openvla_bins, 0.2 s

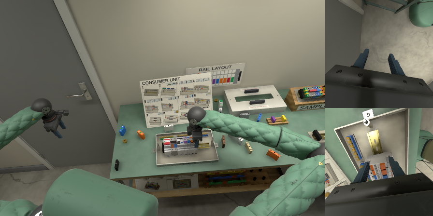R 179 176 1067, 10 67 73, 4 73 -68, 56. L -575 135 1124, 9 68 73, 4 73 -68, 56. Camera 992, -10 -67 -73

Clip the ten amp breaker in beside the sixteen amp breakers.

127 121 122 128 128 128 130 128 128 128 128 128 128 130
